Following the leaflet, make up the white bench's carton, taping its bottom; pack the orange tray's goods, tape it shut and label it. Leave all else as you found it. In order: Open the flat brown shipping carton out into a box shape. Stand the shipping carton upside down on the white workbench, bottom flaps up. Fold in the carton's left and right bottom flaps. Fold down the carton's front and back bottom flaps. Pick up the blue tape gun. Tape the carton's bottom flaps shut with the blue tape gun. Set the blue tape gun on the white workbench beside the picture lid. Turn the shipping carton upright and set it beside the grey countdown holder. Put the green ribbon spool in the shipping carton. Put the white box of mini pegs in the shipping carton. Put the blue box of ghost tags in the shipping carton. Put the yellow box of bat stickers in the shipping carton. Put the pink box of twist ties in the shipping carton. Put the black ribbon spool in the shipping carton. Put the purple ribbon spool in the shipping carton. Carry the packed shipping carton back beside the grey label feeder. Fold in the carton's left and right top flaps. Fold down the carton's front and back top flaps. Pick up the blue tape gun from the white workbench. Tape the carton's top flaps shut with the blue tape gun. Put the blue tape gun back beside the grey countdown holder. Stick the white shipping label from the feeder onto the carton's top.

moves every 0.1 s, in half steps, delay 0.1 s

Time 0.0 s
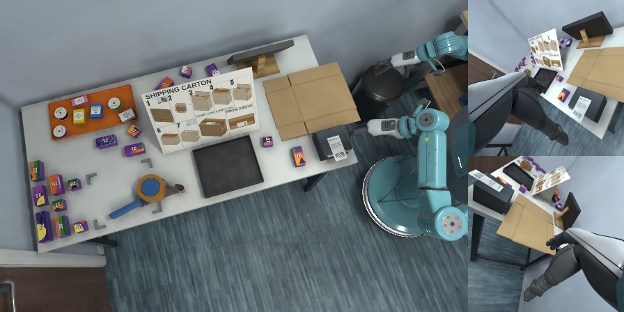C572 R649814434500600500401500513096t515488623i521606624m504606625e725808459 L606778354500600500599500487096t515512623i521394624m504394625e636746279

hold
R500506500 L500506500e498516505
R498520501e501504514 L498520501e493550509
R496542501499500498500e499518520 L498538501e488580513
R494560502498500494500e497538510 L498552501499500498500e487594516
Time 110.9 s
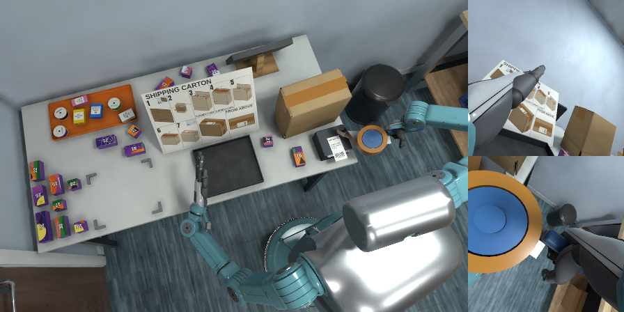C572 R649824363513580441511558581000t501532621i516539571m506539566e699739341 L480811327579500561553550431031t560400577i526358599m504348603e500810232

Lt457592541i496524516m500538516
Lt441574524i498518509m500528508
Lt456546506
Lt480522497
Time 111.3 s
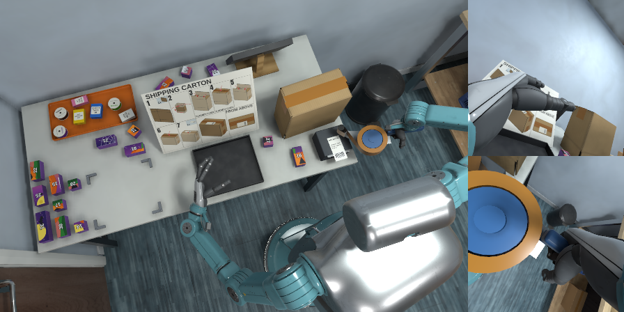C572 R649824363513580441511558581000t501532621i516539571m506539566e699739341 L480811327579500561553550431087t541491626i521389622m504388624e500810232

Lt490509498
B499498502
B497492507
B493484515
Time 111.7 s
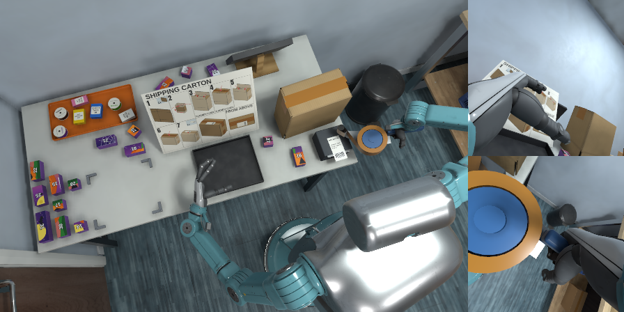C572 R649824363513580441511558581000t501532621i516539571m506539566e699739341 L480811327579500561553550431096t517512623i521397625m505393625e501810232

B489474523
B485466530
B482459536
B480452541
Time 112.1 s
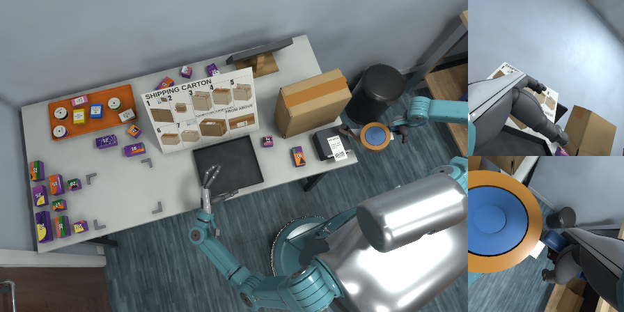C572 R653824368517580442506558582000t501532621i516539571m506539566e704739350 L486811321575500566557550435096t515512623i521397625m505393625e514810227

B478447546
R501498503 B477443550
B476440553
B476438555
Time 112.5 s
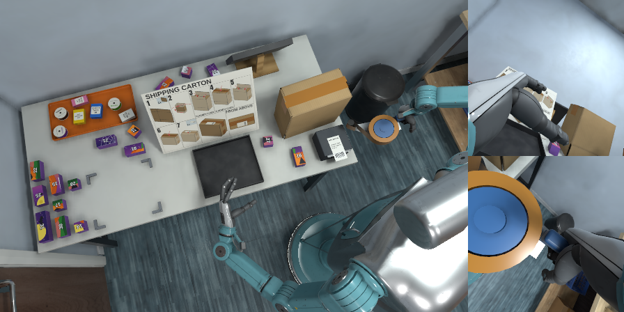C572 R661824381525580445494558582000t501532621i516539571m506539566e715739369 L503811311565500576566550444096t515512623i521397625m505393625e543810221

B476438555
B476439554
B476441552
B477445549
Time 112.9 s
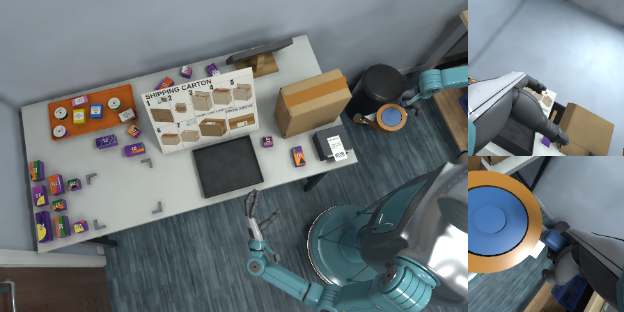C572 R668824397534580450481558579000t501532621i516539571m506539566e723739395 L524811301551501586575550456096t515512623i521397625m505393625e579810220

B479449544
B482455539
R497498500500500503500 B485462534
B487470528
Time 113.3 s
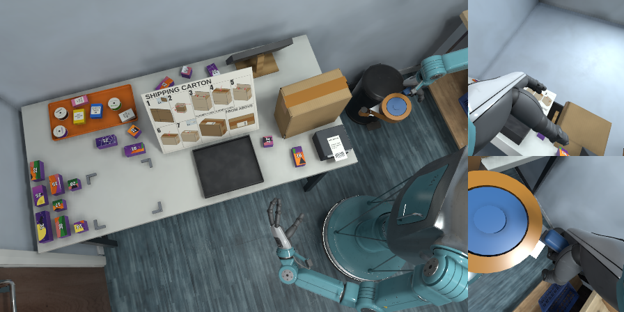C572 R672824411540580455470558576000t501532621i516539571m506539566e727739417 L543811296538501592580550467096t515512623i521397625m505393625e608810223

B490478520
B494486512
B498494505
B501494505
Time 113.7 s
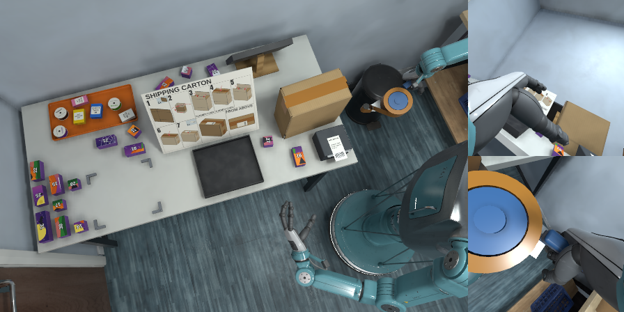C572 R673824418543580458465557574000t501532621i516539571m506539566e727739427 L552811295532501595582550472096t515512623i521397625m505393625e622810226

B504485512
B507472521
B509461528
B511452535
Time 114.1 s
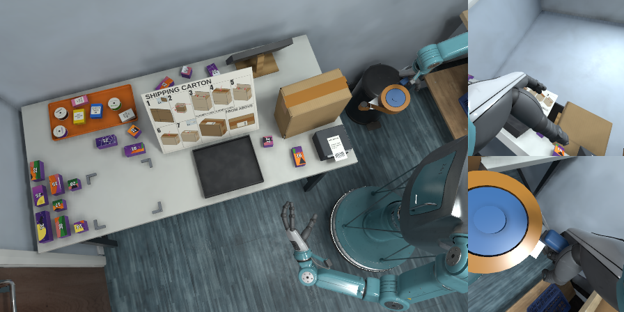C572 R670824424544580460462557573000t501532621i516539571m506539566e723739435 L553811296529500596583550475096t515512623i521396625m505393625e626810231

B514445540
B516441544
B516439546
B516439546
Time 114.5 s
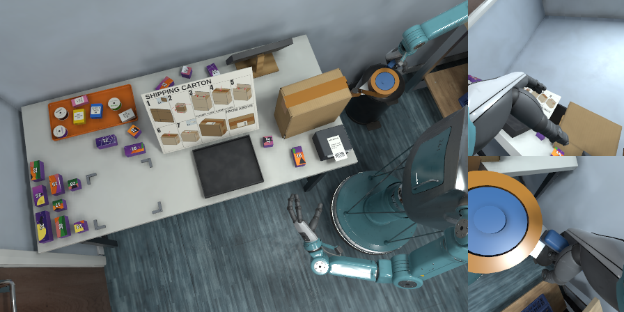C572 R659824445549580466453557568000t501532621i516539571m506539566e710739463 L558811305517500599585550485096t515512623i521396625m505393625e638810248

B515441544
B514445541
B513451536
B511460530
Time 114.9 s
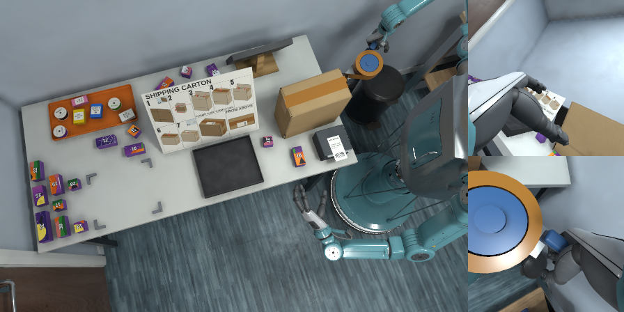C572 R643824468553580472445557560000t501532621i516539571m506539566e692739492 L562811314503501600587550497096t515512623i521396625m505393625e649810269

B508470523
B504481515
B501492506
hold
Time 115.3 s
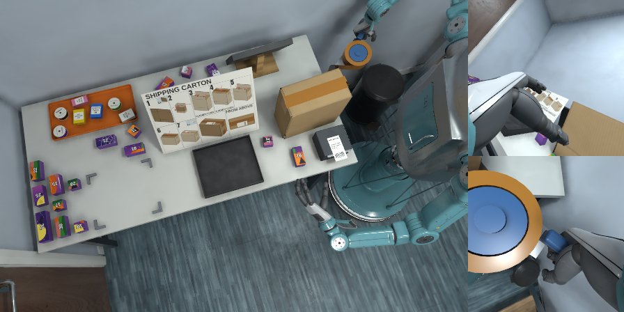C572 R632824479555580476440558556000t501532621i516539571m506539566e680739506 L564811320496501600587550503096t515512623i521396625m505393625e654810281

hold
hold
hold
hold
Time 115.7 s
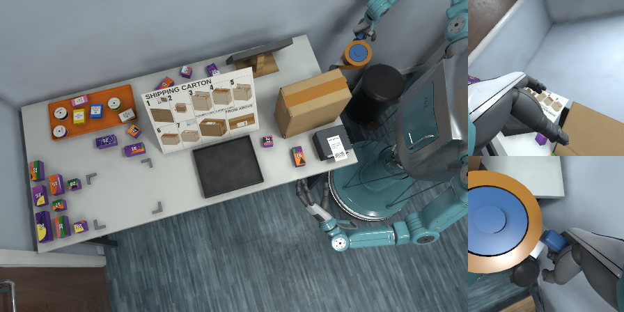C572 R632824478555580477440557556000t501532621i516539571m506539566e680739506 L564811320496500600587550504096t515512623i521396625m505393625e654810281

hold
hold
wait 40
R458508501496498499500
R416518501493494498500
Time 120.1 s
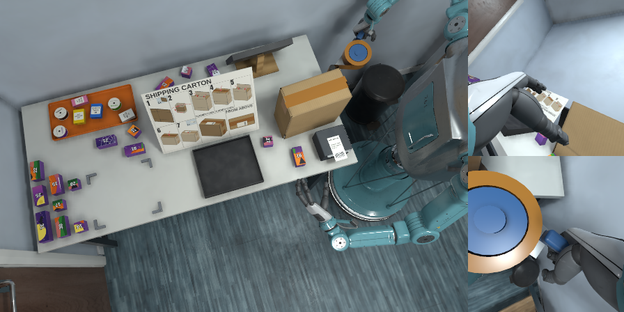C572 R632824479555580477440557556000t501532621i516539571m506539566e680739507 L564811320496500600587550503096t515512623i521396625m505393625e654810281

R394524502491494499500
R396522502491494499500
R399520499494494500500
R399520499494494502500
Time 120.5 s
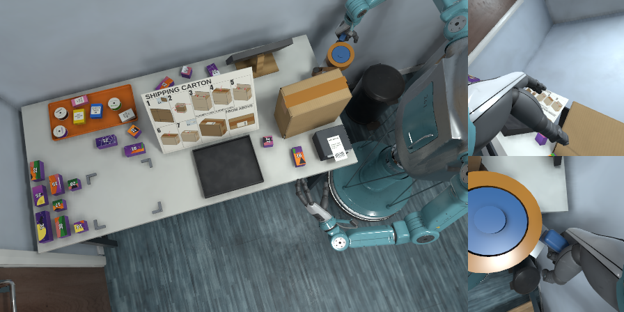C572 R613829479558577475440562551000t501532621i516539571m506539566e666756504 L564811320496501600587550503096t515512623i521396625m505393625e654810281

R398522501494494502500
R398520501494494502500
R398522501497494505500
R406522501498494507500
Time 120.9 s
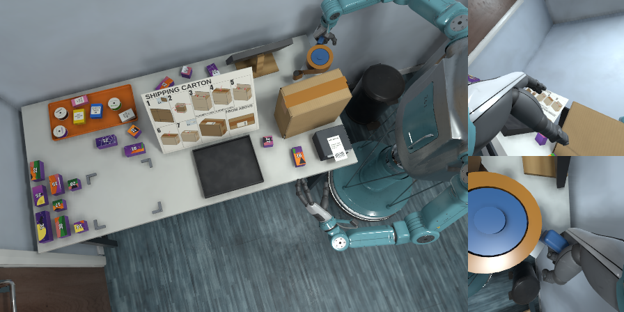C572 R592833479560576475439564546000t501532621i516539571m506539566e648769495 L564811320496501600587550503096t515512623i521396625m505393625e654810281

R441514500497496505500
hold
R499498503499498504500
R501498502
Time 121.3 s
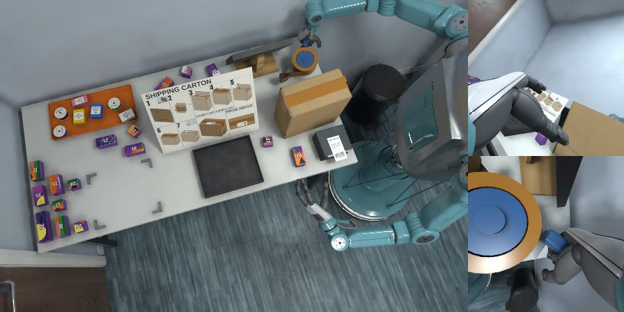C572 R579837479560576475437564544000t501532621i516539571m506539566e637772487 L564811320496500600587550503096t515512623i521396625m505393625e654810281

hold
hold
hold
hold
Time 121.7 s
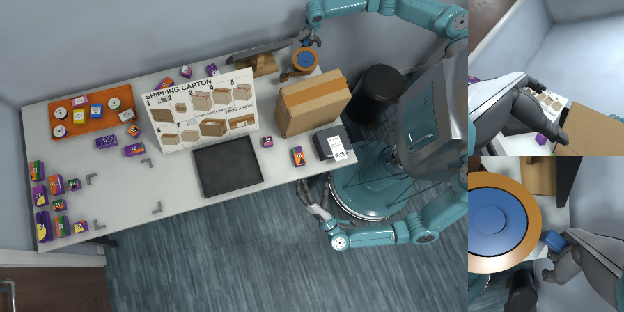C572 R579837479560577476436563544000t501532621i516539571m506539566e637772488 L564811320496500600587550503096t515512623i521396625m505393625e654810281

hold
R498526501
R499554503498502501500e489514487
R499560503
R498546501
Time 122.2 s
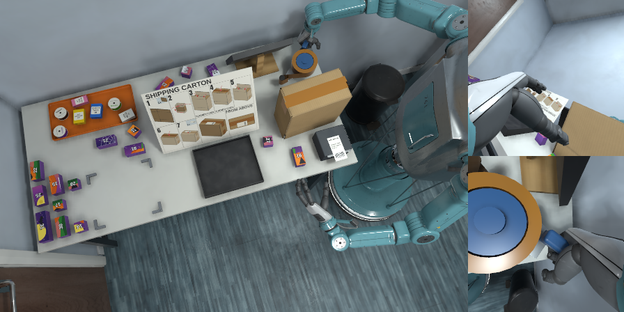C572 R579843479560576476437564544000t501532621i516539571m506539566e636774486 L564811320496500600587550503096t515512623i521396625m505393625e654810281

R500534500
R500520500
R500508500
hold
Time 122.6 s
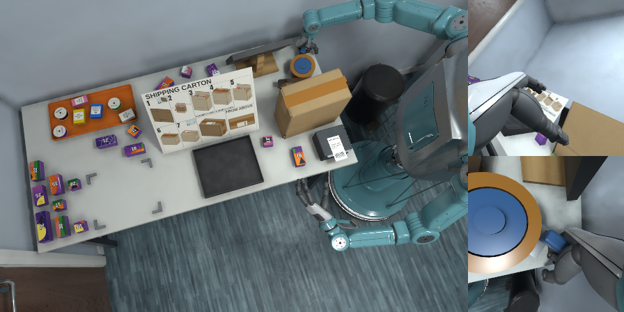C572 R579851479560576476437564544000t501532621i516539571m506539566e635777483 L564811320496500600587550503096t515512623i521396625m505393625e654810281

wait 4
R500496500
hold
hold
hold
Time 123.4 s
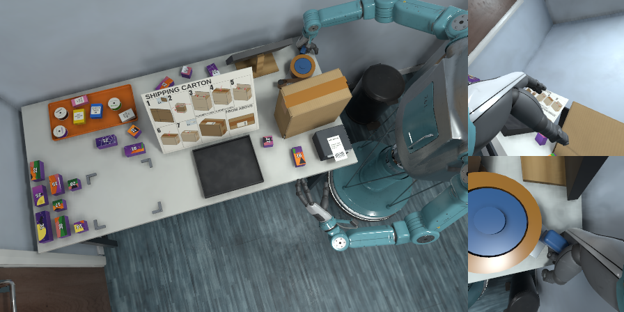C572 R579851479560576476437563544000t501532621i516539571m506539566e635777483 L564811320496500600587550503096t515512623i521396625m505393625e654810282

hold
R499500498500500500500t500501500i499500498m500501498
Ri500500499m500500499
R500498500t500499500i500501500m500500499
Ri500501500m500501500
Rt500498500i500501500
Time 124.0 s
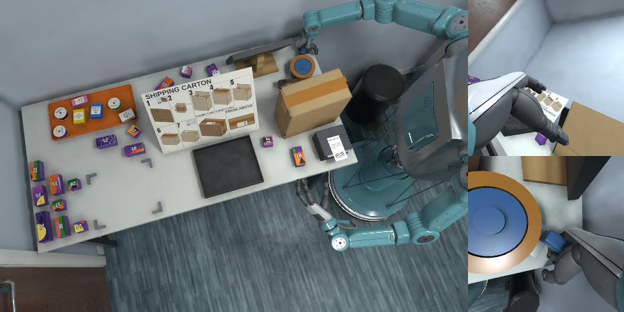C572 R579851479560576476437563545000t501532621i516540572m505538568e635777483 L564811320496500600587550503096t515512623i521396625m505393625e654810282

Rt500498500i500501500m500502499
Rt504490502i503501519m500505522
Rt504484502i506519544m500521545
Rt510481503i505539549m499530550
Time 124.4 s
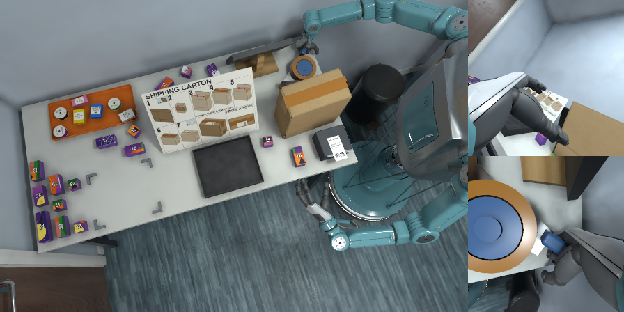C572 R579851479560576476437564544000t502528621i517540576m505539572e635777483 L564811320496500600587550503096t515512623i521396625m505393625e654810282

Rt509491502i500552532m499531533
Rt509497501i497547510m499525516
Ri493544501m499526508
R500518506500500500500i494543498m500529507
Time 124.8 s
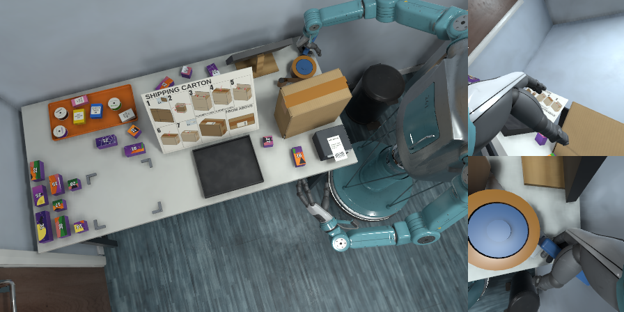C572 R579848478559577476436563544037t512513624i521566623m504563620e635776484 L565811319496500600587550504096t515512623i521396625m505393625e654810282

R496520508506498511500t501500500i495544496m500530505
R492520509510494524500i495544494m500530503
R488520510512492532500i497543494m500528502
R488520508511492534500i499541493m500525501
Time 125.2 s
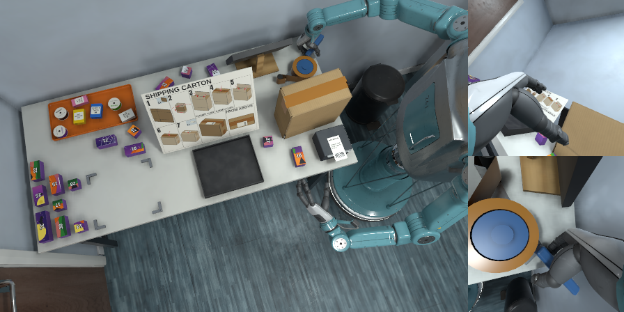C572 R577847479551584480429554545048t515513624i516575624m504578625e639776487 L565811319496500600587550504096t515512623i521396625m505393625e654810282

R489520506510492532500i501536494
R489520504510492532500i503530494m501515501
R489518504510492530500i504518496m502508501
R490512501508492531500i504498501m502504501
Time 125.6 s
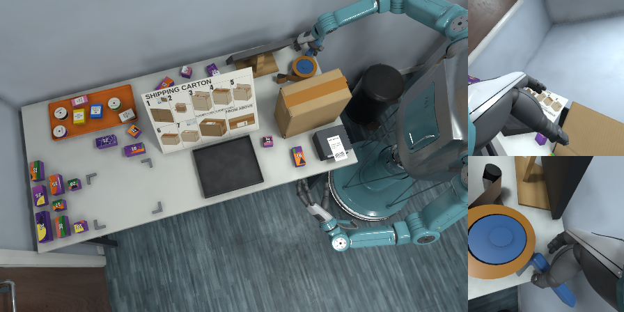C572 R573847480527596491415528545073t515513624i516609621m503593626e649775493 L564811320496500600587550504096t515512623i521396625m505393625e654810282

R489506499508492533500i504474506m501502501
R488502502508492533500i502470505m500497500
R492498501507494521500i501475503m500489499
Rt501502500m499487499
